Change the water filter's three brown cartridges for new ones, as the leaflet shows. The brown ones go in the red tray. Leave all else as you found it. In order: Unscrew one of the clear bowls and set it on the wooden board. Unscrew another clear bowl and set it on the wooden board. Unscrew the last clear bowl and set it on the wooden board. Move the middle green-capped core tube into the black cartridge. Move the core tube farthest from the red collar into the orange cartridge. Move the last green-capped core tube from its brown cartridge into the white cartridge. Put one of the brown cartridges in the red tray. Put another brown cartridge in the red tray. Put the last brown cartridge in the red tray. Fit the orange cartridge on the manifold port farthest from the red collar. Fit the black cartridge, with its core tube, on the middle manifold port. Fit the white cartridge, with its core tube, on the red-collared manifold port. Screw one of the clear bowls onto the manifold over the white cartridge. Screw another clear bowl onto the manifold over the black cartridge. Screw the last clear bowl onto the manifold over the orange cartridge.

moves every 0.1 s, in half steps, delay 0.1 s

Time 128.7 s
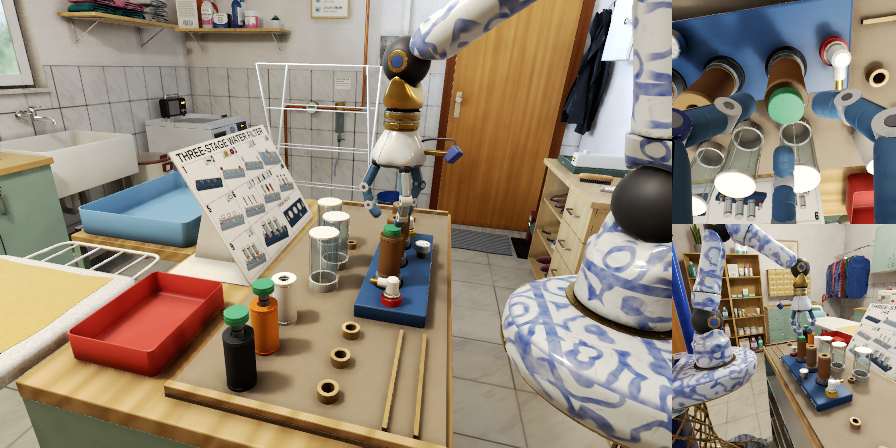C522 R526559416500600500420500440047t500468646i527516646m473516646e588458378

R500528500t500503499i496498499m504498499
R502518501t500499501i501501501m499501501
hold
Rm498501501
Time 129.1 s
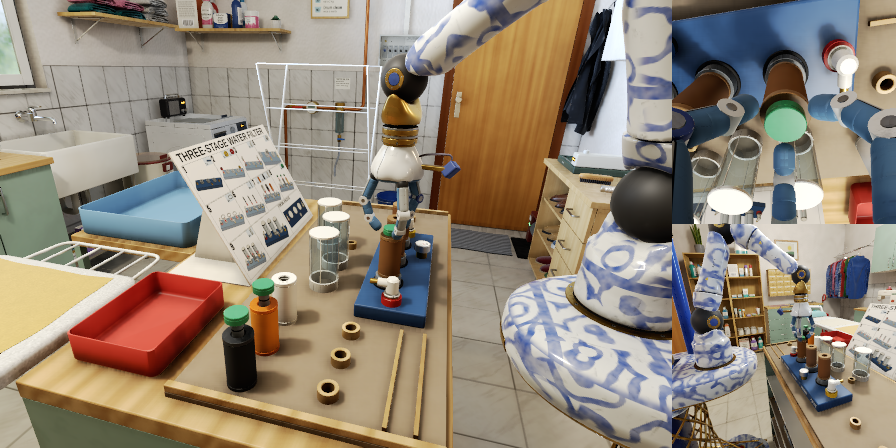C522 R526564416500600501420500440044t500469646i526515646m474515646e584459377

hold
Rt500503500i498499500m502499500
Rt500508500i493496500m507496500
Rt500507500i495497500m505497500
Rt500504499i494497498m506497498
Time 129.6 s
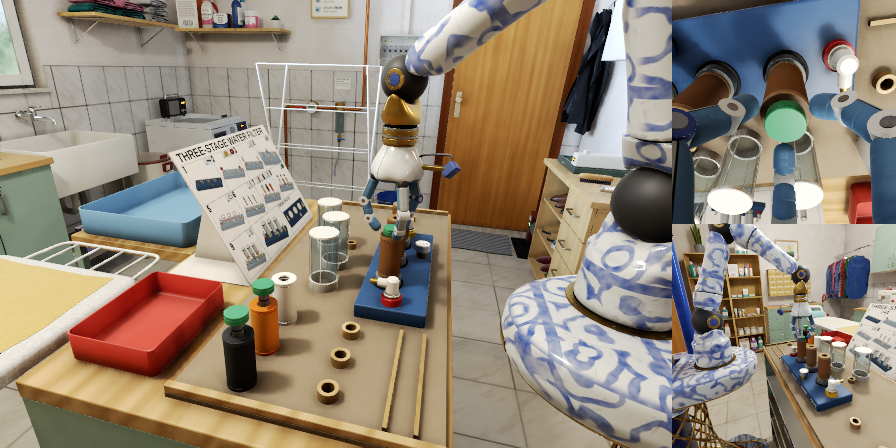C522 R526564416500600501420500440037t500474647i523513647m477513647e584459377

Rt500502500i498499500m501499500
Rt500505500i496498500m503498500
Rt500504501i497498501
Rt500501500i501500500m501499500
